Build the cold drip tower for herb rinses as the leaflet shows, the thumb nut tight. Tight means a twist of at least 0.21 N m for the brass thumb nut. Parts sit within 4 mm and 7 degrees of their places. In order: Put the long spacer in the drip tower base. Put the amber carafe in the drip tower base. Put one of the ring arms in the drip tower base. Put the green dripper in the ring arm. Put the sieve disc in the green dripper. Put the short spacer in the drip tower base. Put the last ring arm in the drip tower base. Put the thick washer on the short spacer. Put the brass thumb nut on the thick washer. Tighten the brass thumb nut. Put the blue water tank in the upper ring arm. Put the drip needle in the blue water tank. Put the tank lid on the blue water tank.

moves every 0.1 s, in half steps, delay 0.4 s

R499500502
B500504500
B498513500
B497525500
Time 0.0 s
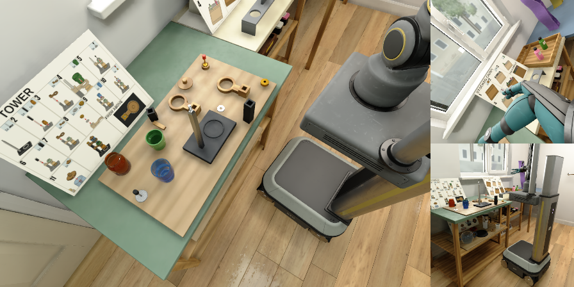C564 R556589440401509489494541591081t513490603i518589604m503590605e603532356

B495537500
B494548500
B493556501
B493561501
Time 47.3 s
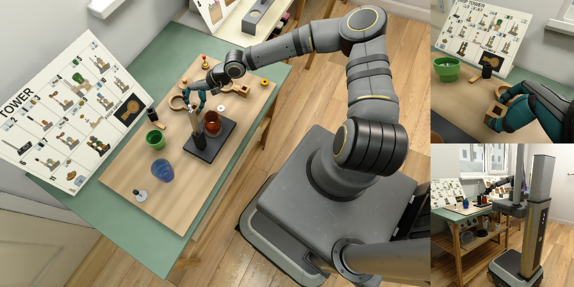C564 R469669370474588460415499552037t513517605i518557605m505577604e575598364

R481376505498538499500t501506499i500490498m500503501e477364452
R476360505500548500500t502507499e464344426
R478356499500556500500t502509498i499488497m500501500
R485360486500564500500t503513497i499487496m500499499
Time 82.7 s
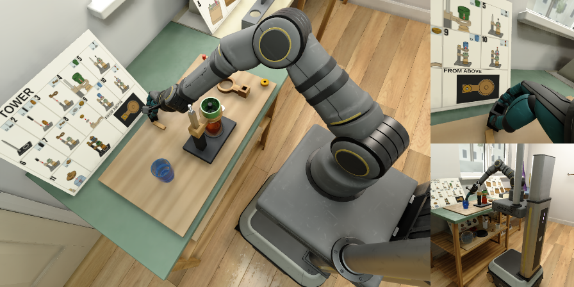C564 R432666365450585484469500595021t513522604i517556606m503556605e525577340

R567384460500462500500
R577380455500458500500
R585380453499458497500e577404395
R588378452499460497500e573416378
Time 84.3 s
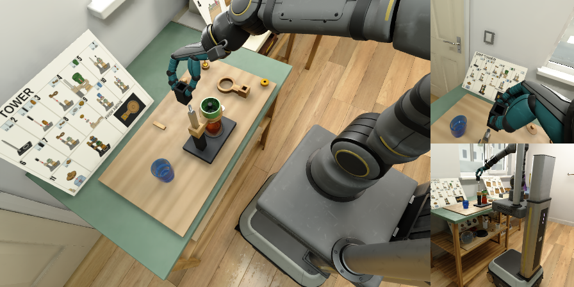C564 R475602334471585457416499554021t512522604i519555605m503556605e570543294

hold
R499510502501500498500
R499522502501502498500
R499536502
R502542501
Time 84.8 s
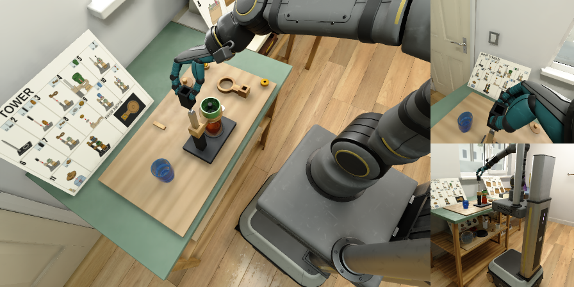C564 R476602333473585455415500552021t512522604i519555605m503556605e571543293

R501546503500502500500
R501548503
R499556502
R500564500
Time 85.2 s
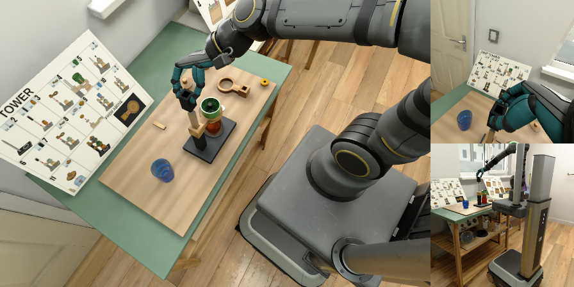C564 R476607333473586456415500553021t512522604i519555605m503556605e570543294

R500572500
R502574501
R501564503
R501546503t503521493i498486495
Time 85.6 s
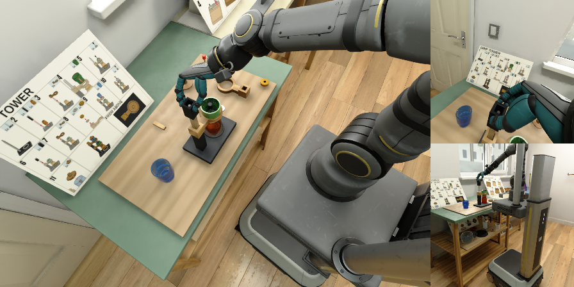C564 R476616333473586456415500553021t512522604i519555605m503556605e567543298

R502526501
hold
hold
hold
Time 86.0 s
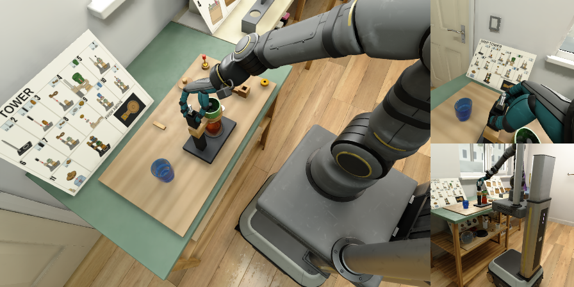C564 R476628333473586456415500553021t512522604i519555605m503555605e563543302

hold
R499500502t502511497i500493498m500496499
R499500502498500499500t500499500i500499500m500499500
Ri500501500m500501500
R501496503t500499500i500502500m500502500
R508484514t500499500i500502500m500503500
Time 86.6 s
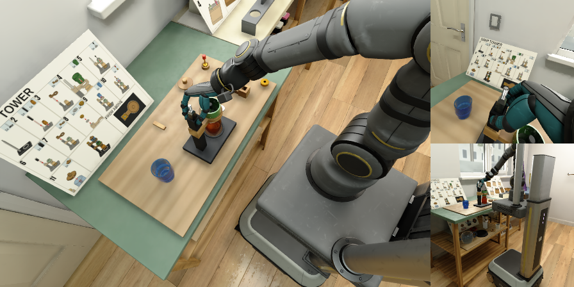C564 R476629333473586456416500553020t513522604i517555605m503556605e562543303

R519470532500498500500t500498500i500503500m500503500
R535474564503484499500t500492500i500508500m500508500
R551488592505466499500t500488500i500513500m500513500
R559510613506448497500t500488500i500513500m500512500
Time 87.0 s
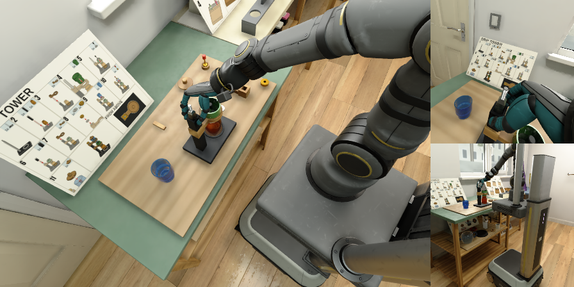C564 R476629333473586456415501553025t512520605i517557606m503557605e562543303

R565530623506436497500
R569550621508430498500
R569568612508426498500
R568586595507424500500
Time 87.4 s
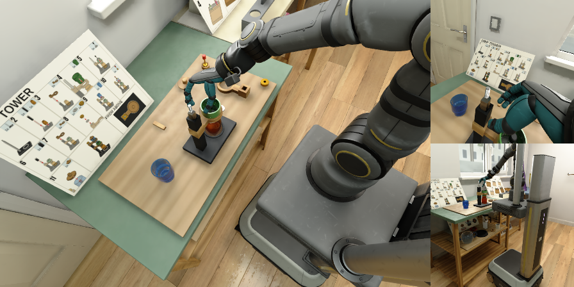C564 R483625344479587455410500543042t512512605i517567606m503567605e559544309

R566600578504424500500
R563612560504424500500
R556614547503424502500
R546604545502424501500
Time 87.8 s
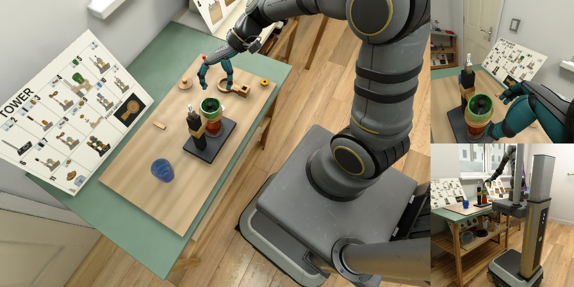C564 R495634364499589454400500503054t512506605i517573606m503572605e549553331

R534584552502424501500
R517554563500426500500
R505528568499428497500
R501518554499442497500
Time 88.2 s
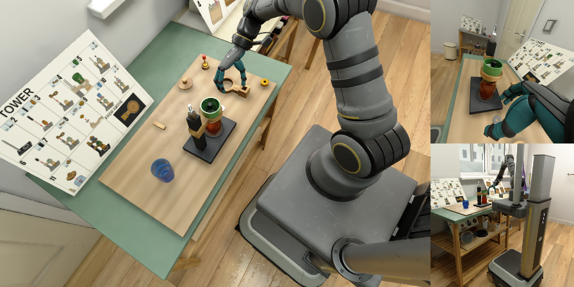C564 R506653374518590460409500458054t512506605i517573606m503572605e543571348

R504516537501458498500
R505512519501478498500
hold
hold
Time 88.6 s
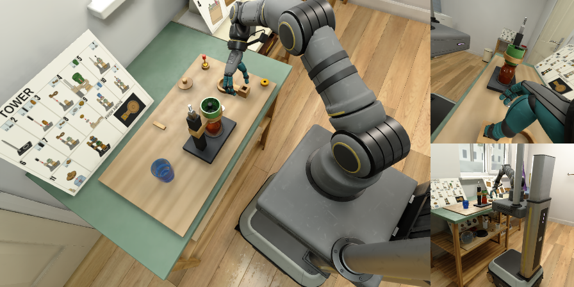C564 R509662385534590471436499423054t512506605i517573606m503572605e537592356

hold
hold
R506512497
R512522491500498500500
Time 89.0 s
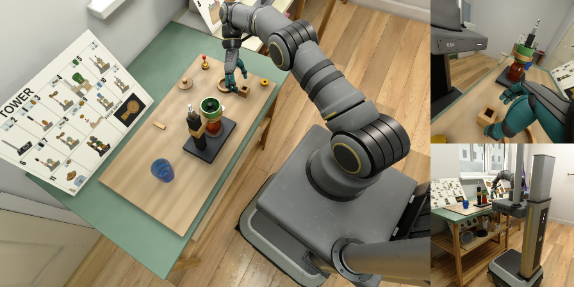C564 R510664389538589476447500415054t512506605i517573606m503572605e536598357

R518530489
R518528489
R511520493
hold
hold
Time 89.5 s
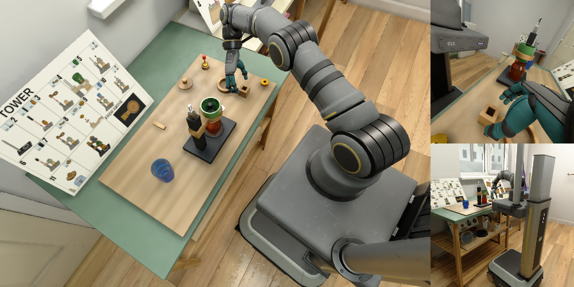C564 R511666388538589476447500415054t512506605i517573606m503572605e536597357

hold
Rt500503500i500499500m500497500
Rt500509500i500493500m500492500
Rt500512500i500490500m500488500
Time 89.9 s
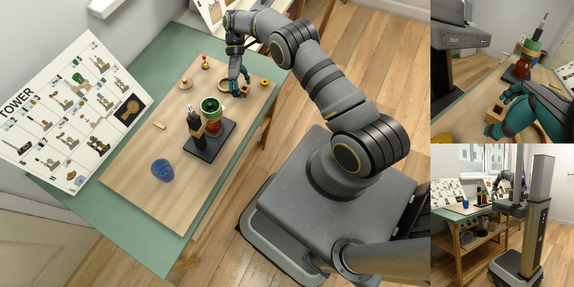C564 R513670387538589477448500415054t512506605i517573606m503572605e537597357

Rt500511500i500489500m500488500
Rt500510500i500488500m500488500
Rt500509500i500494500m500495500
Rt500498500i500493500m500500499
R502500501t501505499i500496499m501497499
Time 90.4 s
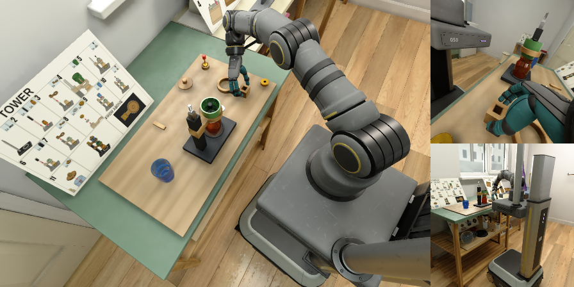C564 R513669387538589477448500415034t512516605i517564606m503562605e537597357

Rt501513497i500491498m501494498
Rt502522494i500488496m501492498
R500496500t502522494i500488496
R496480495500504500500t502523493i499486495m500491497
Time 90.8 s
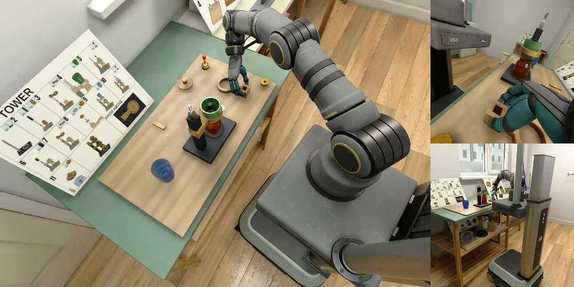C564 R513669387538589477448500415030t512516605i517558606m503559605e537597357

R486458487500510500500i499486496
R467436469500528500500
R449420449500546500500t502522494
R437404438499562502500
R434390434499572502500
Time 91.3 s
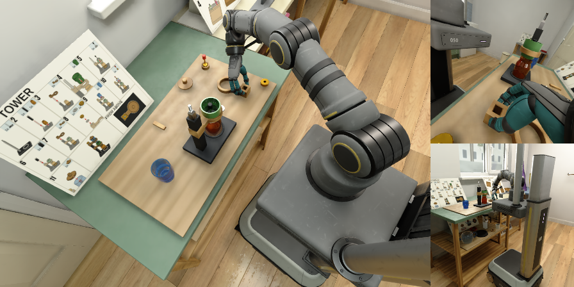C564 R513668386538589476447500415026t513519605i518557605m504558605e537594357

R436380435499576502500
R438376436500578500500
R439376437497578501500
R440376435497576501500
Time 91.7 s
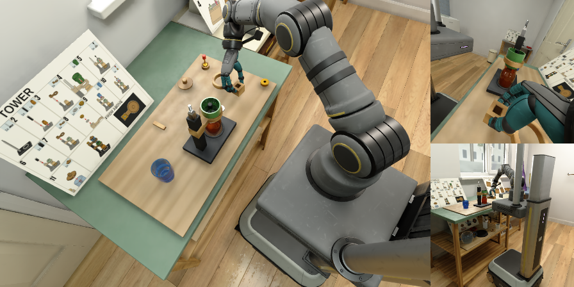C564 R504654378530590467426500433026t513519605i517557605m504558605e539575350

R441376431499576502500
R444380426499576502500
R446386413499576502500
R452398403499574502500
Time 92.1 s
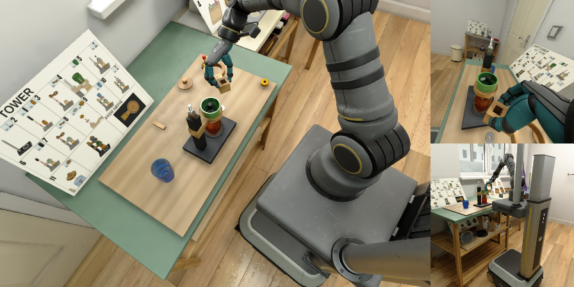C564 R493633367512590457404500473026t513519605i517557605m504558605e546556333

R462418390499568502500
R474442390499560502500
R483472409499544502500
R490496438499528502500
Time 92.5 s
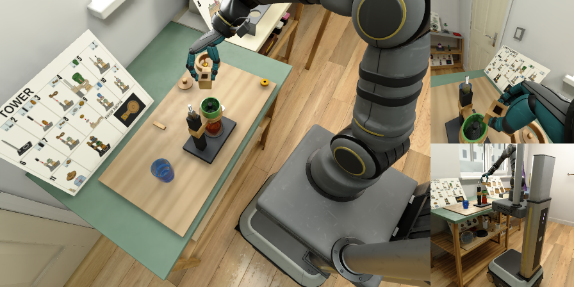C564 R482613353492590456402500517026t513519605i517557605m504558605e558544310

R495506469498514499500
R498506487
hold
R500500500500500500500
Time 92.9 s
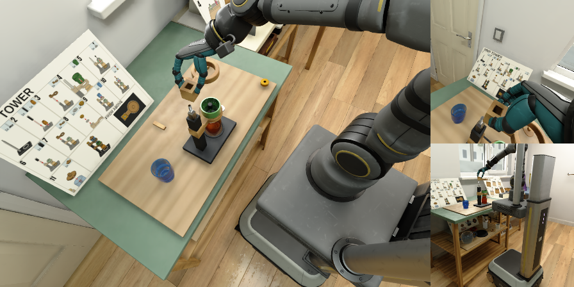C564 R477604336478590461413499549026t513519605i517557605m504558605e570543294

hold
hold
R498510503504500498500
R498522503506500494500
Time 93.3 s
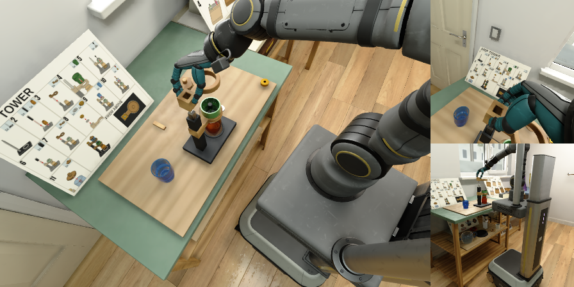C564 R477605333477589462415500552026t513519605i517557605m504558605e571543293

R498534503
R499540502
R501542503
R501542503
R501540503
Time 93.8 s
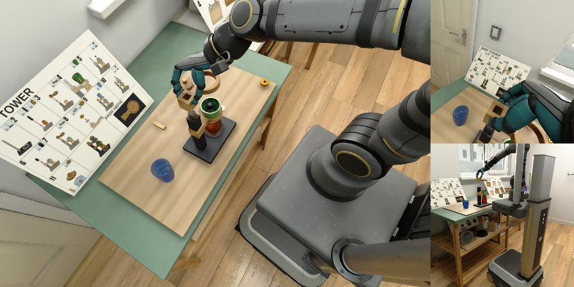C564 R477607333478591464415500552026t513519605i517557605m504558605e570543294

R501536503
R500530500
R500520500
R500512500
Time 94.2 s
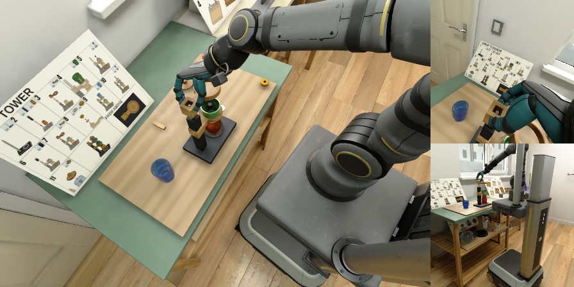C564 R477615333479591464415501552026t513519605i517557605m504558605e568543296

hold
hold
hold
Rt501517495i500489497m500493498
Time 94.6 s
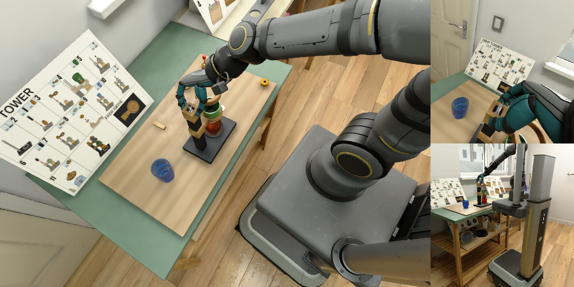C564 R476620333479591464415501552026t513519605i517557605m504558605e567543298

Rt500506499i500496499m500498499
R501500503t500499500i500501500m500501500
Rt500499500i500501500m500501500
Rt500498500i500502500m500502500
R501498503t500498500i500502500m500502500
R506488510t500495500i500506500m500506500
R511476520t500492500i500510500m500509500
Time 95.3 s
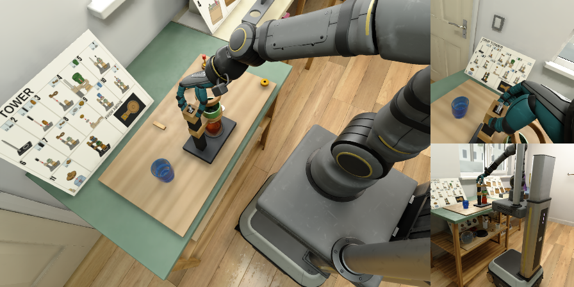C564 R477620333479591464415501552029t513517605i518559606m503559606e567543298

R514468527
R515470525t500496500
R510478519
hold
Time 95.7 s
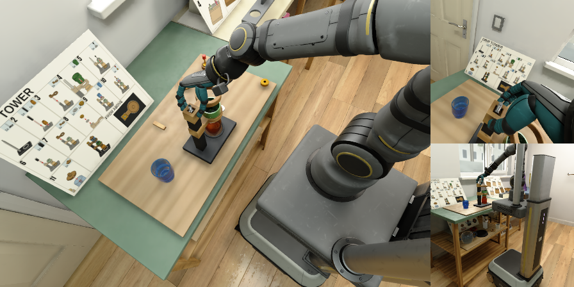C564 R477619334479591464415501552036t512514605i518563606m503563606e568543297

hold
hold
hold
hold
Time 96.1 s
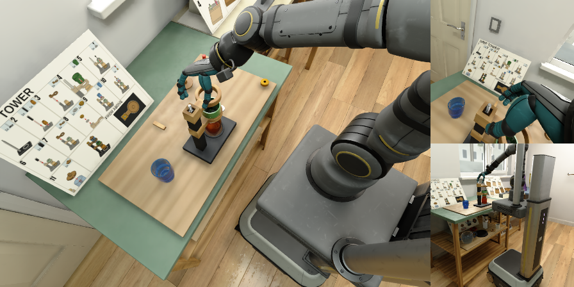C564 R479614338479591464415501552048t512509605i518570606m503569606e568543297

Rt500496500i499505500m500491496
Rt500489500i497512500m501477484
Rt501483499i496516499m501471469
Rt500484498i496513498m501477466
Ri497508498m501488475
hold
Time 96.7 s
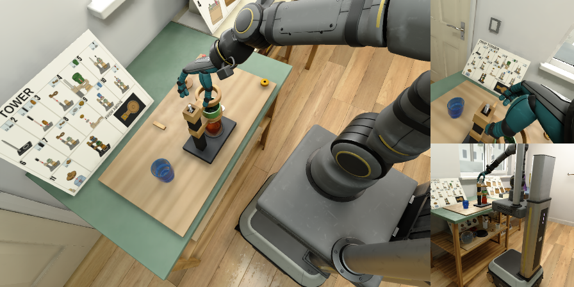C564 R479614338479591464415501552050t512505605i517575606m504560601e568543297

Rm501498494
Rm500500495
R508498509503496499500t500509500i500495501
R522494522504490498500t500513496i500490499
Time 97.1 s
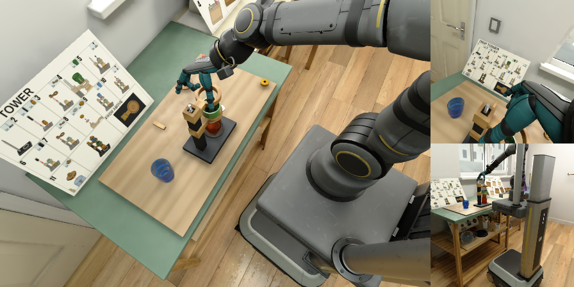C564 R479614338479591464415501552060t512490603i513589604m505537567e568543297

R536498546509482496500t500516490i500489496
R547512571517472491500t500513488i500488489
R549534591528466488500t500508494i500491493
R548558600533464487500t500505500i500493498m500500499
